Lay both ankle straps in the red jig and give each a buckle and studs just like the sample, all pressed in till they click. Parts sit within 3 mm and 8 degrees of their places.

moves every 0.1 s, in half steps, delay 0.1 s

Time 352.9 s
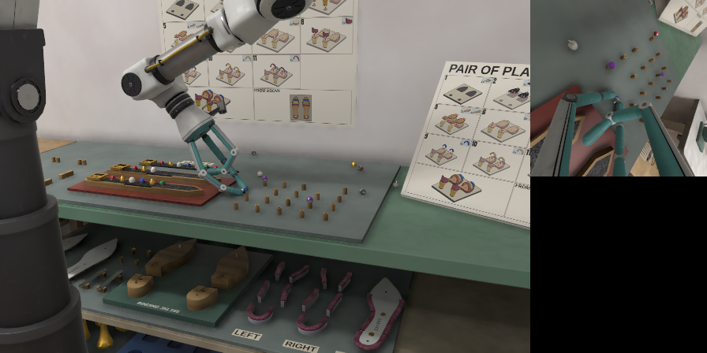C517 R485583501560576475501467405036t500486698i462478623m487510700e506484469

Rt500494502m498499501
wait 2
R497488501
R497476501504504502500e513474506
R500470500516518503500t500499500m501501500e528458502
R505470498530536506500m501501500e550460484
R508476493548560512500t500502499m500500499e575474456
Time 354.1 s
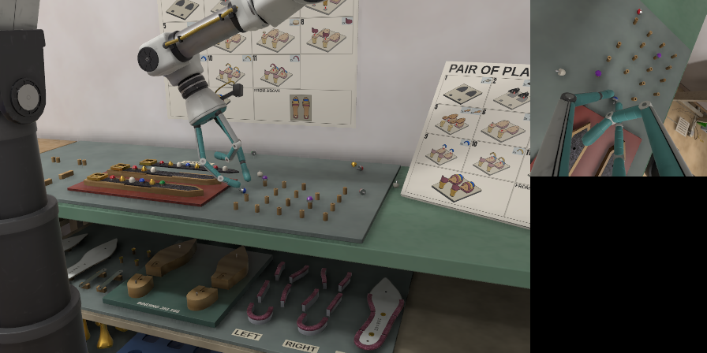C517 R486578500543588480464497407039t500483699i462478623m485509699e520478461

R516488494550614531500e579522378
R517492493542618533500e568522378
R517494493534620536500
R517494493526620537500
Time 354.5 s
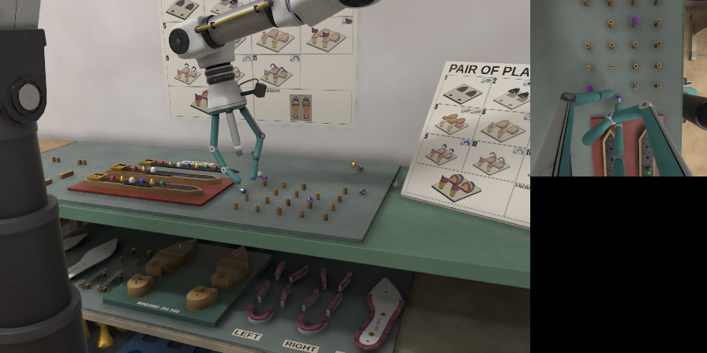C517 R487578500517598489415508447040t500483699i462478623m485509699e534481443

R517496493518620540500
R515496492509620545500
R517500493501620547500
R517500493493618550500
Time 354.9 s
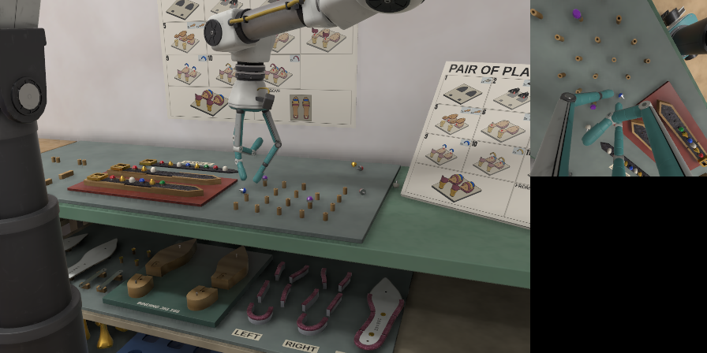C517 R488578499490600499401490511040t500483699i462478623m485509699e542483425

R517502493485616553500e522492417
R515504492479612557500
R514506494474608558500
R512508494472592553500
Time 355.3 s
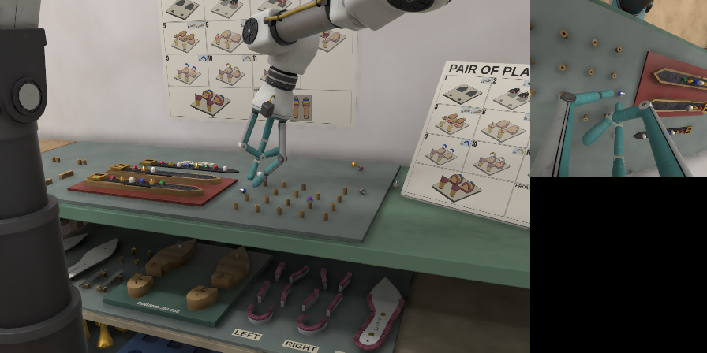C517 R489578499464593508434469569040t500483699i462478623m485509699e546482411

R509510495474572545500
R504506497482546529500
hold
hold
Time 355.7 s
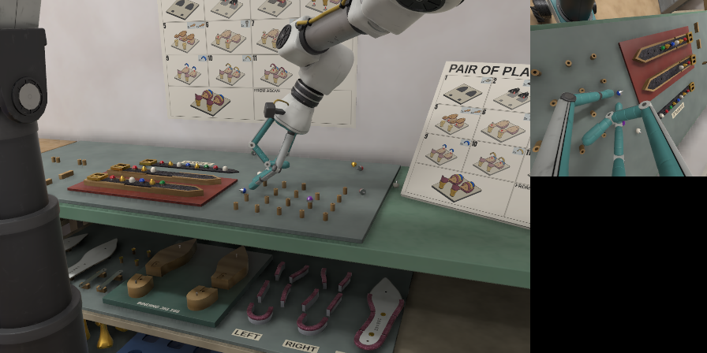C517 R490579499446583515480470593040t500483699i462478623m485509699e546483405

R498498499
hold
hold
hold
hold
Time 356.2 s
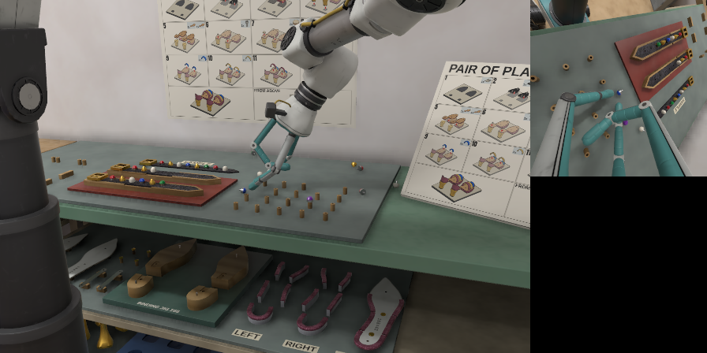C517 R490579499445582516484471594040t500483699i462478623m485509699e546483404

hold
R491510500508498530500
R485520504514496558500
R481524506516498559500
R478518509
